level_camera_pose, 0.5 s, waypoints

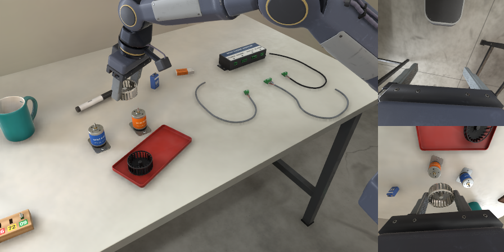R -155 458 685, -27 95 16, -51 0 -86, 59. L 288 272 46, 0 100 0, 67 0 -74, 110. Camera 1389, 1 65 76, 100 -1 0
R461614421473595516449500414059 L572568262500600500567500426110

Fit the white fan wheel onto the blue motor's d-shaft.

R442614405469595505483499401043
